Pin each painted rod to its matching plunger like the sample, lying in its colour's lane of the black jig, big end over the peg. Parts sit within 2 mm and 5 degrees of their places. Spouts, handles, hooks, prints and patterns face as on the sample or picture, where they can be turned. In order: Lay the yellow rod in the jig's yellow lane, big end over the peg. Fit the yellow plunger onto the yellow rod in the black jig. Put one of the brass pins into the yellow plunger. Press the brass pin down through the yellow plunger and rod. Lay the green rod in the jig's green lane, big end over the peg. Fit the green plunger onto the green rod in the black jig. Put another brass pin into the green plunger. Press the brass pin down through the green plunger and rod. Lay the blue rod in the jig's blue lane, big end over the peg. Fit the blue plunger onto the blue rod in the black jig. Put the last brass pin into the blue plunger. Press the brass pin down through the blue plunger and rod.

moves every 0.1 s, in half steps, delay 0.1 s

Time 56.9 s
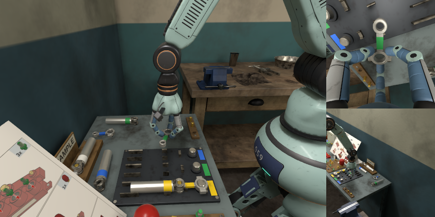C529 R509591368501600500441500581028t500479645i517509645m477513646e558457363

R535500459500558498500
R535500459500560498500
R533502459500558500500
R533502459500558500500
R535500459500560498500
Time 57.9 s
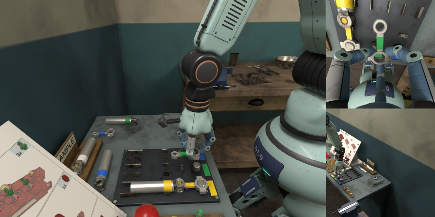C529 R526593348502600500540499592028t500479645i516509645m477513646e564453355

R505522493500510498500
R502516498
R500508500500500500500
Ri484495492
hold
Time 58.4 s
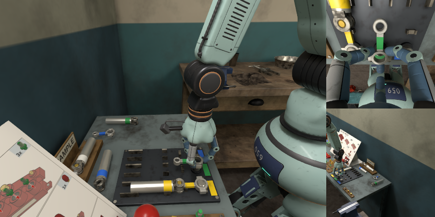C529 R527598346502600500546499589028t500479645i516509645m477513646e561455354

hold
R500502500
hold
R500506500
R500510500500498498500
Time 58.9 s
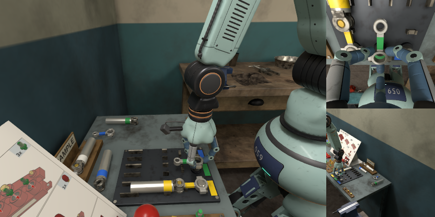C529 R527598346502600500546499589028t500479645i516509645m477513646e560456354

R498514500
R498516500
R500516500
R500516500
R500512500
